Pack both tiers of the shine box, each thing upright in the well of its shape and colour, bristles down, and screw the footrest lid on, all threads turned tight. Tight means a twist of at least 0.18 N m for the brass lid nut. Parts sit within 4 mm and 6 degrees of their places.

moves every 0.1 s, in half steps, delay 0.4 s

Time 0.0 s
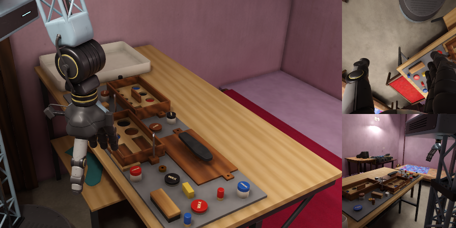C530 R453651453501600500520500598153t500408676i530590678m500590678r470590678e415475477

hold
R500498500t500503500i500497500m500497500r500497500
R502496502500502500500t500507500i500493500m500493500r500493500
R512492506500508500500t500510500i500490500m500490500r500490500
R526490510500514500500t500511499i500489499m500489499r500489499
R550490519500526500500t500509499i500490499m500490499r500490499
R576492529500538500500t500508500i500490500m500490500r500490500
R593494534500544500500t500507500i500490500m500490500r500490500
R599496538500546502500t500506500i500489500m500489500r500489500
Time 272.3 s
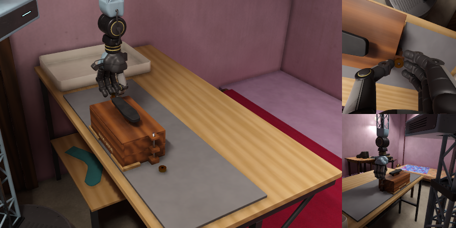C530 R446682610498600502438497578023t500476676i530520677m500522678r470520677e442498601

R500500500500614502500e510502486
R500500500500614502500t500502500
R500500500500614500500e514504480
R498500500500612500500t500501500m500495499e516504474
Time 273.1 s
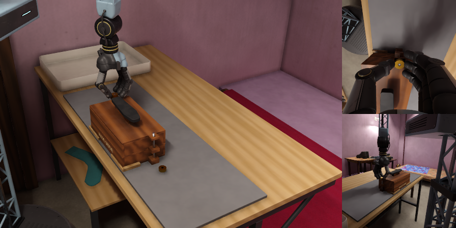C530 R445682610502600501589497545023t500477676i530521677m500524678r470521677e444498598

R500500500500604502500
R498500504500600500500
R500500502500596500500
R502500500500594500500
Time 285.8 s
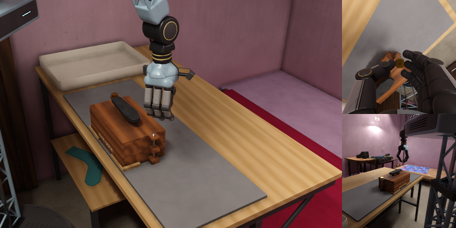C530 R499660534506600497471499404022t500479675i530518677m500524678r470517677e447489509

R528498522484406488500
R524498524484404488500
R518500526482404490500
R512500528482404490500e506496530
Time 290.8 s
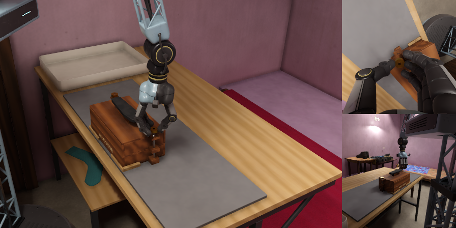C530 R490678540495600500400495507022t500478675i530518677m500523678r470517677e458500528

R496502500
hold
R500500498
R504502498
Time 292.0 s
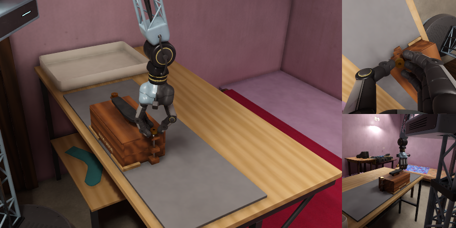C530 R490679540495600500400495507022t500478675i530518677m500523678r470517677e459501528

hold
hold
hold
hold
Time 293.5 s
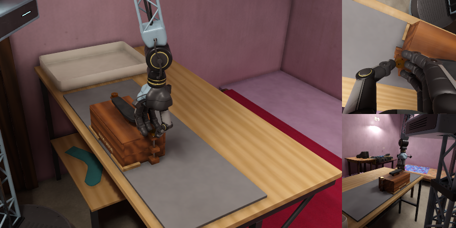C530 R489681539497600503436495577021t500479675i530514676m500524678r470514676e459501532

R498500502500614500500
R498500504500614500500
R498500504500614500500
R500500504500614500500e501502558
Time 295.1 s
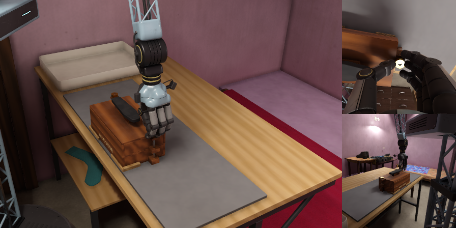C530 R488681540502600496556495417021t500480675i530513676m500524678r470513676e457506578

R504500500498576500500e491528542
R502500500500576500500e491530542
R502500498500578500500e491536544
R502500498500578500500
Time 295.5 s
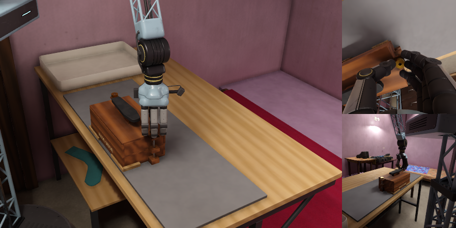C530 R489681540500600495501495400021t500480675i530513676m500524678r470513676e455512590

R502500498498578500500e496524522
R502500498498578500500
R502500498500580500500e500520512
R502500496500582500500t500507498m500485495
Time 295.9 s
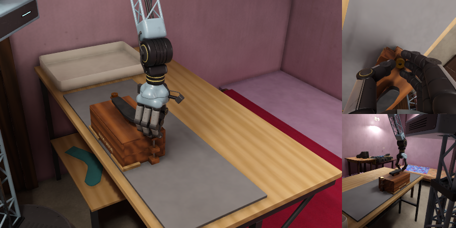C530 R489681540498600496451495413021t500480675i530513676m500524679r470513676e453518599

R500500498500566500500
R500500498500532500500
hold
hold
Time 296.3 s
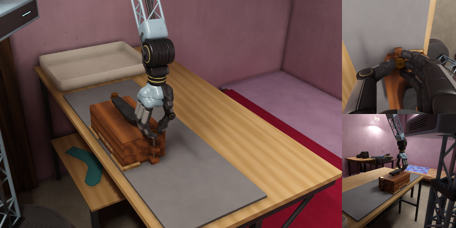C530 R489682540496600498407495464021t500480675i530513676m500524679r470513676e453523603

R500500500500500500500t500505498m500488496
Rt500502499m500495499
Rt500499500m500501500
Ri500501500r500501500
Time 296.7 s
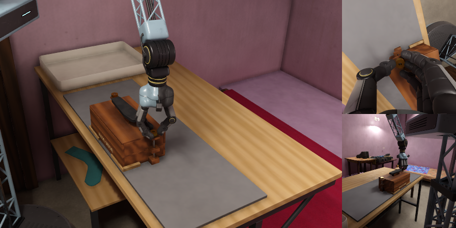C530 R489682540495600499400495493021t500480675i530513676m500524679r470513676e453524603

Rt500499500i500502500m500501500r500502500
Rt500499500
Rt500497500i500504500m500502500r500504500
Rt500493500i500509501m500506499r500509501
Rt500492500i500512501m500507499r500512501
Ri500510501m500504499r500510501
Ri500507501m500500499r500507501
Rt500498500m500497500
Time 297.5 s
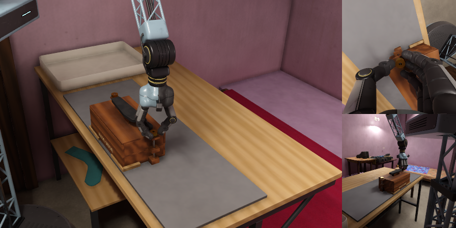C530 R489682540495600499400495493027t500477675i530516676m500527679r470516676e453524603

R498498500500496500500i500502501m500497500r500502501
R496498500500468500500e509466462
R496498500500434500500e517442428
R498496498500418500500
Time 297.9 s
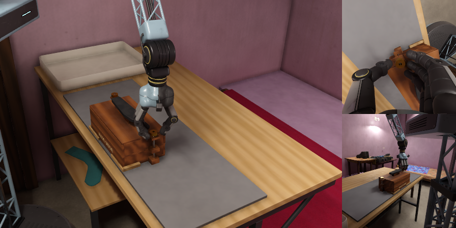C530 R489682540495600499400495493038t500470676i530527677m500532678r470527677e453524603

R498496500500416500500
R498496504500416500500
R500498500500416502500
R500498498502416502500
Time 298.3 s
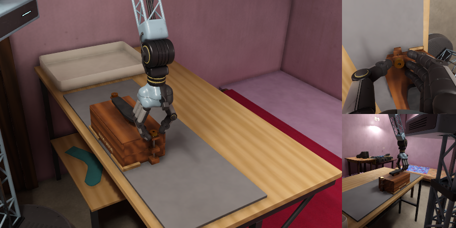C530 R489681539496600498408495461036t500470676i530529678m500529678r470528678e455517595

R498498500502416500500
R498500500502414500500
R500500498500412500500e507476442
R500500498500412500500
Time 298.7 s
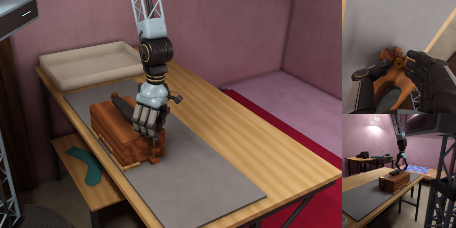C530 R489681540497600495451494413036t500470676i530529678m500529678r470528678e456511587

R500498502502408500500
R498498500502402500500
R498498498502396500500
R498500500502390502500
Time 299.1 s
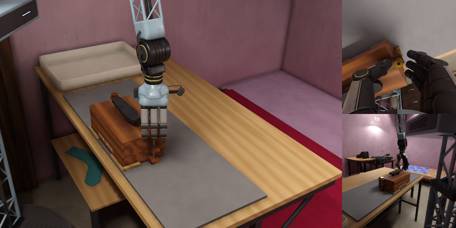C530 R489681540501600494515494401036t500470676i530529678m500529678r470528678e457505575

R500500500500386500500
R502500498502386500500
R500500498502388502500
R500500498502388500500
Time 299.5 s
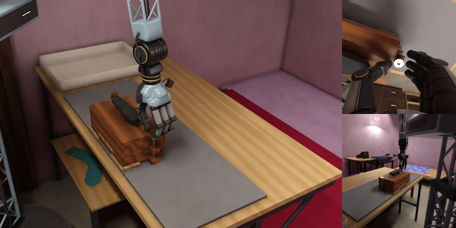C530 R489681540504600497580495440036t500470676i530529678m500529678r470528678e459500557

R500498500502386500500
R500498498502386500500
R500500498500388502500
R500502498500388502500
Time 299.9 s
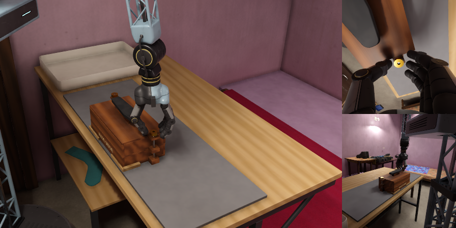C530 R489681540504600501597496523036t500470676i530529678m500529678r470528678e459499544

R500500500502386500500
R500500500502386500500e497506460
R502500498500388500500
R502500502498388500500
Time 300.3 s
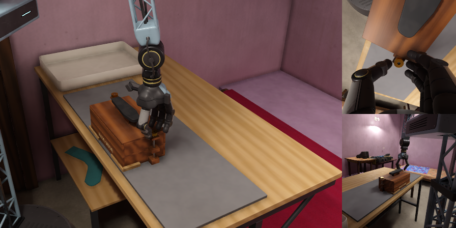C530 R489681540502600503554496584036t500470676i530529678m500529678r470528678e459499534

R500500500498386500500
R500502498500386500500
R502504500500388500500
R502504502500392500500
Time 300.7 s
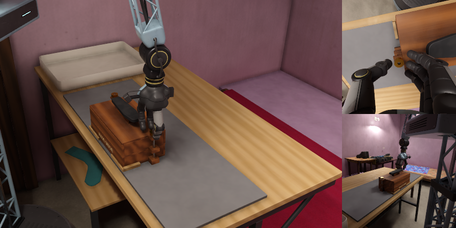C530 R489681540499600504460496591036t500470676i530529678m500529678r470528678e458501525

R500506502500430500500
R500508500
R500508502502498498500
R500506500
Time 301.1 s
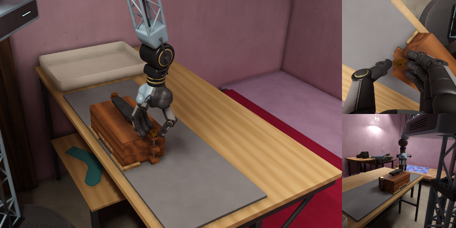C530 R489681540497600500404497528036t500470676i530529678m500529678r470528678e458504517

R500504498
hold
hold
R500504500498500500500
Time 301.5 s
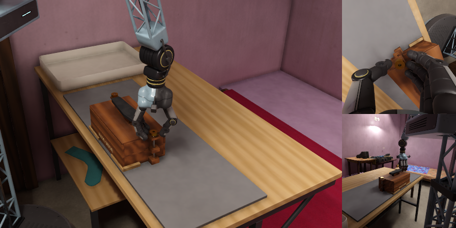C530 R489683540497600500400497507036t500470676i530529678m500529678r470528678e458506514

Rr500501500
Rm500499501r500501501
hold
Rr500502501
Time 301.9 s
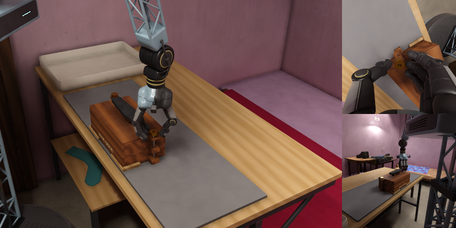C530 R489683540497600501400497507036t500470676i530529678m500529678r470528678e458506513

hold
R500496498
R498490498
R498490500
Rr500499500
Rm500500499
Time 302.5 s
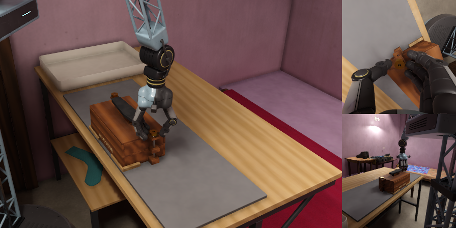C530 R489683540497600500400497507036t500470676i530529678m500528678r470528678e458506513

R500500500
Rt500501500i500499500m500497500r500498500
Rt500504500i500495500m500494500r500495500
Rt500508500i500492500m500491500r500492500
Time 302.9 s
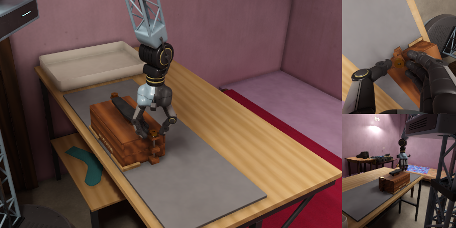C530 R489681540497600500400497507035t500470676i530529678m500528679r470529678e457504513

Rt500510500i500490500m500495500r500494500
Rt500504500i500495500m500500499r500494500
Rt500499500i500499500m500498500r500499500
Rt500503498i500500499m500495498r500498499
Rt500509497i500497499m500492498r500496498
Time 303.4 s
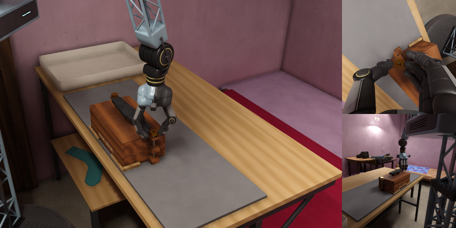C530 R489681540497600500400497507028t500473676i530525678m500524678r470525678e457504514

R500500500500506500500t500513495i500495498m500491497r500494497
R500500500500544500500
R498500500500588500500i500496499m500490497e505488544
R496500500500610500500r500498500
R496500500498616500500t500510497i500499500
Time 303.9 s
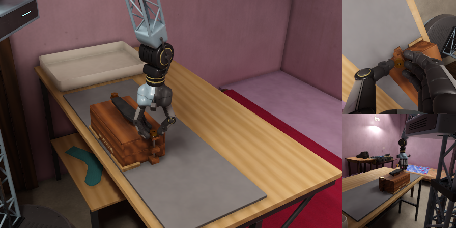C530 R489681540497600500400497507023t500476675i530519677m500523678r470519677e457504514

R496500500498616500500
R496500502500616500500m500489497
R498500502500616500500t500511497
R498500502498614500500t500511496i500499500
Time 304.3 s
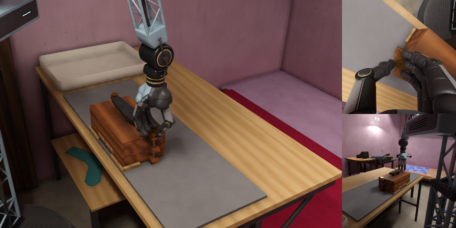C530 R489681540498600501413497549022t500478675i530515676m500523678r470515675e458503520

R498500502498614500500r500499500
R498500502500614500500t500511496m500488497
R498500502500614500500
R498500504498616500500
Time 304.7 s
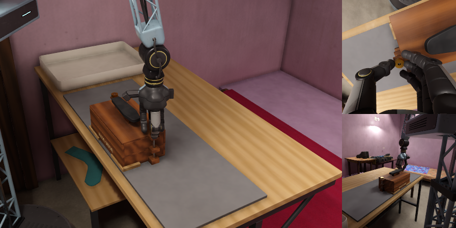C530 R489681540500600503494497600022t500478675i530514676m500523678r470513676e459501529

R500500504498616500500
R500500504500614500500m500487496
R502500502500612498500i500499500
R502500500498614500500
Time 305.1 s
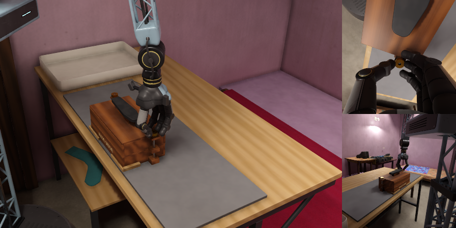C530 R488681540501600502565497576021t500479675i530513676m500523679r470513676e459500537

R502500502498614500500e499506566
R502500502498614500500
R500500500498612500500
R500500500500608500500
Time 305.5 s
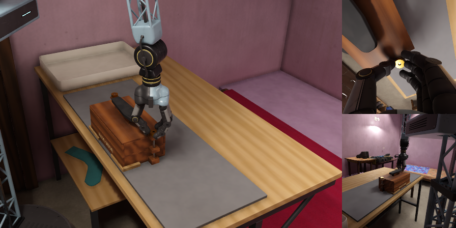C530 R488681540502600500600498498021t500479675i530513676m500523679r470513676e459500546

R500500500500602500500
R500500498498598500500
R500500498498594500500e493526576
R500502498498590500500
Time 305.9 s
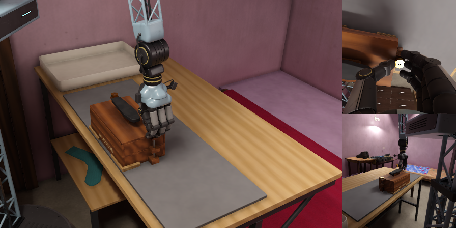C530 R488681540501600498554497416021t500479675i530512676m500523679r470513676e459502561

R500502498498588500500
R498500498498586500500
R498500498500584500500
R498502498500584500500e495524538
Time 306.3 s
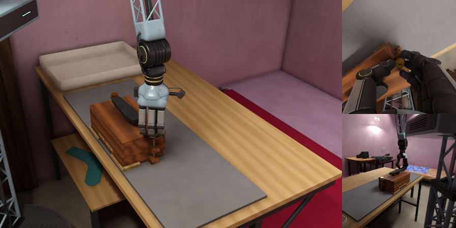C530 R489681540500600498481498402021t500479675i530512676m500523679r470513676e458506575

R498502498500584502500
R496500500498584502500
R496502498498568500500
R496502500500534500500
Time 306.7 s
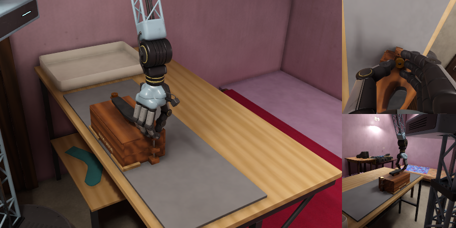C530 R489681540498600498424498435021t500479675i530512676m500523679r470513676e456511585

hold
hold
Rt500508498m500489497
Rt500503499m500496499
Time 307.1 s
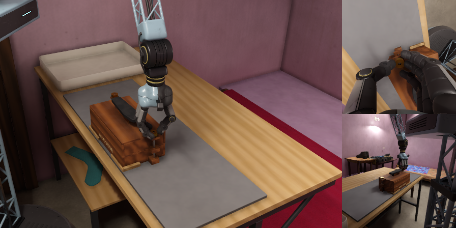C530 R489681540498600499401498489021t500479675i530512676m500523679r470513676e455515592

Rt500499500m500501500
Ri500501500r500501500
Rt500499500i500502500m500501500r500502500
Rm500501500
Rt500498500i500504500m500503500r500504500
Rt500494500i500509501m500506500r500509501
Rt500491500i500512502r500512502
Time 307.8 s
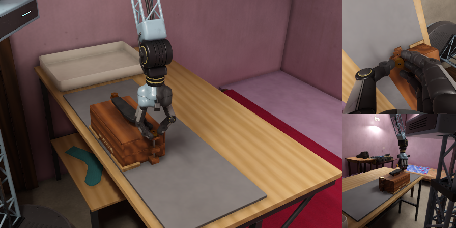C530 R489681540498600500400498493023t500478675i530512676m500524679r470513676e455515592

Rt500491500i500511502m500502499r500511502
Rt500496500
Rt500500501
R500498500500498500500t500501500i500502500
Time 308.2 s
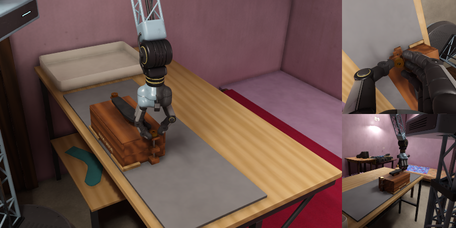C530 R489682540497600500400497493031t500474675i530519676m500528679r470519676e455515592

R500498500500468500500t500501500r500501500e500496498
R498498500500434500500
R498498498500418500500
R498498498500416500500
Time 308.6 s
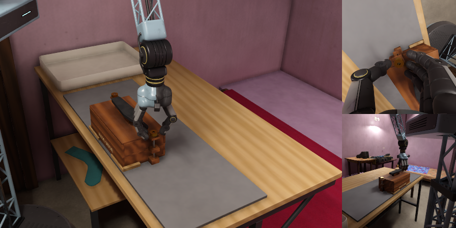C530 R489682540497600500400497493037t500468676i530527678m500529678r470527678e455515592

R498496500500416500500e502478472
R500496500500414500500
R500498500500414500500
R502500498502412500500
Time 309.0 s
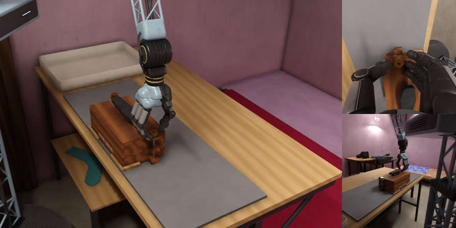C530 R488681540498600498416497446037t500469676i530528678m500529678r470528678e456512589

R500500498502412500500
R500500500502410500500e505478446
R500498500500406500500
R498500500500402500500
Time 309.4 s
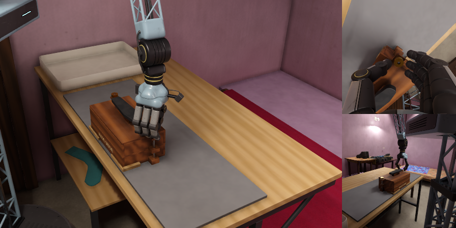C530 R488681540499600497466497406037t500469676i530528678m500529678r470528678e457507581

R500500500502398500500
R500498498502392500500
R500498500502388500500
R500500502500386502500
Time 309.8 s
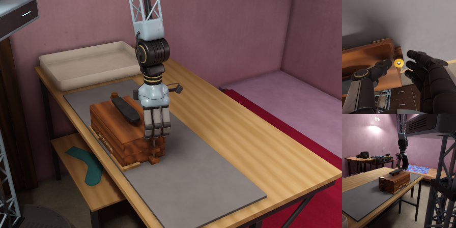C530 R488681540501600497527497404037t500469676i530528678m500529678r470528678e458503568

R500500500500386502500
R500500500502386500500
R500500498502388500500
R500500498502388500500
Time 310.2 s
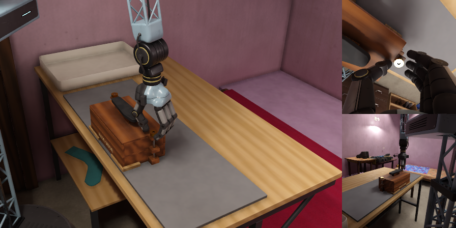C530 R489681540503600499594497465037t500469676i530528678m500529678r470528678e459500553

R500500500500388500500
R500500500500386500500
R498500500502386502500
R498500498502388502500
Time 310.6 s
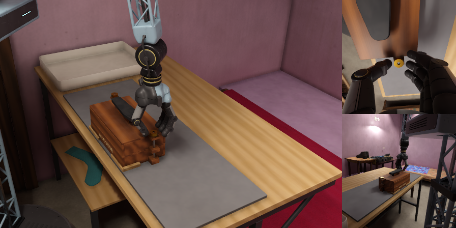C530 R489681540502600501587497549037t500469676i530528678m500529678r470528678e459499543

R500500500500388500500
R500498500500386500500e497502470
R500500500502386500500
R502502498502388500500
